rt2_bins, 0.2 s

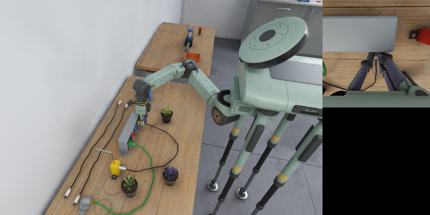R 670 43 62, 0 3 -100, -1 -100 -3, 12. Base. Camera 394 865 975, 15 -72 -68, -97 -22 2

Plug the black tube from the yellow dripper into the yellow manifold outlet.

0 126 128 128 128 128 128 255 128 128 128
